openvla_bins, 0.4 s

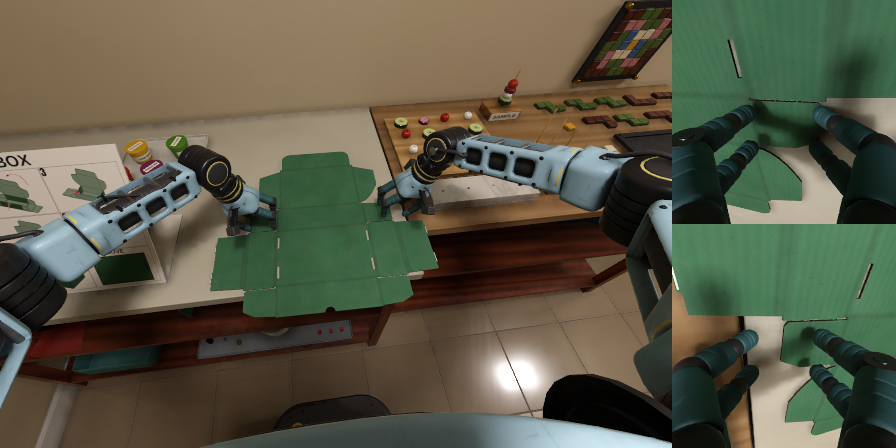R 148 -45 740, -30 48 83, -94 1 -35, 45, tips 18 -29 131, 19 32 131, -19 32 131, -19 -32 131. L -188 -12 717, 21 41 89, -98 14 17, 48, tips 18 32 131, 19 -32 131, -19 -32 131, -19 32 131. Base. Head -7 55. Camera 604, 0 -58 -82

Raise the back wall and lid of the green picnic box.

132 129 128 128 128 128 118 128 127 128 128 128 128 128 128 128 128 128 128 133 128 128 128 130 127 108 128 128 128 128 128 128 128 128 128 128 128 128 128 128 128 128 128
